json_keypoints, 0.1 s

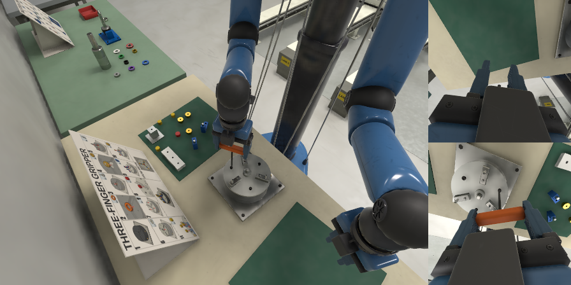R 453 72 201, 0 0 -100, 39 -92 0, 79. L 490 426 223, 0 0 -100, -48 -88 0, 35. Base. Camera 730 321 763, -37 -44 -82, -72 69 -5
{"right": {"points": [453.0, 71.3, 321.1, 433.5, 117.3, 201.4, 472.2, 26.5, 200.9]}, "left": {"points": [489.4, 426.3, 343.0, 476.4, 402.3, 223.0, 502.7, 450.0, 223.0]}, "base": [0.0, 0.0, 0.000]}

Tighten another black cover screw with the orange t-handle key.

{"right": {"points": [452.8, 72.3, 321.9, 420.0, 102.4, 201.9, 485.7, 42.8, 201.8]}, "left": {"points": [489.5, 426.2, 343.0, 476.5, 402.2, 223.0, 502.8, 449.9, 222.9]}, "base": [0.0, -0.1, 0.000]}
